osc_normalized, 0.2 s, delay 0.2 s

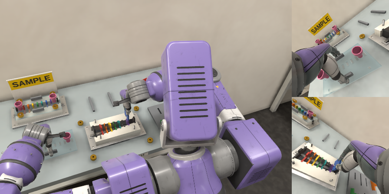R 497 54 127, 0 -1 -100, 100 -4 0, 4, tips 15 33 124, 16 59 125, 7 45 63, -10 43 55. L 498 391 43, 0 0 -100, -100 0 0, 82, tips 15 1 124, 23 -96 125, 6 -96 125, -10 -43 56. Camera -231 289 953, 65 -29 -70, -37 -93 4

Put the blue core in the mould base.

[0.002, 0.005, -0.086, 0.000, 0.000, 0.000, 1.00, 0.000, 0.000, 0.000, 0.000, 0.000, 0.000, 0.000, 0.000, 0.000, 0.000, 0.000, 0.000, 0.000, 0.000, 0.000, 0.000, 0.000, 0.000, -0.41, -0.007, 0.000, 0.000, 0.000, 0.000, 0.000, 0.000, 0.000, 0.000, 0.000, 0.000, 0.000]
